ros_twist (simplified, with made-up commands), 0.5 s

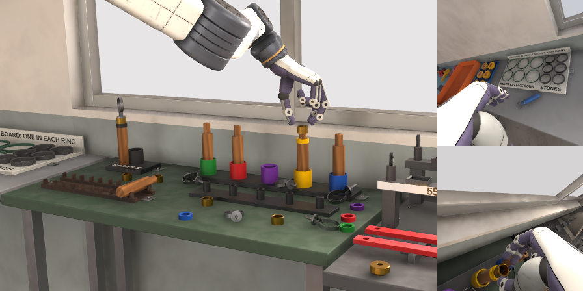R 391 -759 958, 0 0 -100, -17 -98 0, 26, tips 15 26 124, 24 67 125, 6 67 125, -10 41 66, -22 39 59. L 610 -5 1147, 0 0 -100, -100 0 0, 96, tips 15 12 123, 21 -106 124, 4 -106 125, -13 -107 122, -28 -104 102. Base. Camera -955 -277 1220, 95 -21 -22, -23 -97 -3

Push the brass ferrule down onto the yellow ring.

right_twist: {linear: {x: -0.002, y: 0.001, z: -0.007}, angular: {x: 0.00, y: 0.00, z: 0.00}}
right_gripper: {position: 0.009}
right_thumb: {thumb_x: 0.000, thumb_y: 0.009, thumb_z: 0.000}
right_index: {index_x: 0.000, index_y: -0.013, index_z: 0.000}
right_middle: {middle_x: 0.000, middle_y: -0.010, middle_z: 0.000}
right_ring: {ring_x: 0.000, ring_y: 0.000, ring_z: 0.000}
right_little: {little_x: 0.000, little_y: 0.000, little_z: 0.000}
left_twist: {linear: {x: 0.000, y: 0.000, z: 0.000}, angular: {x: 0.00, y: 0.00, z: 0.00}}
left_gripper: {position: 0.096}
left_thumb: {thumb_x: 0.000, thumb_y: 0.000, thumb_z: 0.000}
left_index: {index_x: 0.000, index_y: 0.000, index_z: 0.000}
left_middle: {middle_x: 0.000, middle_y: 0.000, middle_z: 0.000}
left_ring: {ring_x: 0.000, ring_y: 0.000, ring_z: 0.000}
left_little: {little_x: 0.000, little_y: 0.000, little_z: 0.000}
cmd_vel: {linear: {x: 0.000, y: 0.000}, angular: {z: 0.000}}
